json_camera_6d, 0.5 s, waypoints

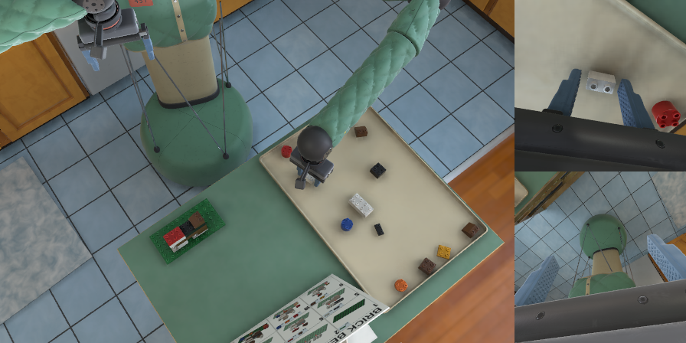R -291 -245 1084, 3 41 91, -97 22 -7, 110. L 148 15 1422, 3 40 92, -79 -55 27, 47. Camera 1335, -3 -40 -91
{"right": {"position": [-0.291, -0.245, 1.084], "rotation": [0.224, 0.888, -0.403, -0.974, 0.216, -0.067], "gripper": 0.110}, "left": {"position": [0.148, 0.015, 1.422], "rotation": [-0.610, 0.732, -0.303, -0.792, -0.550, 0.266], "gripper": 0.047}}

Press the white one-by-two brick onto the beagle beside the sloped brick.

{"right": {"position": [-0.292, -0.244, 1.084], "rotation": [0.224, 0.890, -0.396, -0.974, 0.215, -0.067], "gripper": 0.110}, "left": {"position": [0.148, 0.015, 1.422], "rotation": [-0.610, 0.732, -0.303, -0.792, -0.550, 0.266], "gripper": 0.001}}
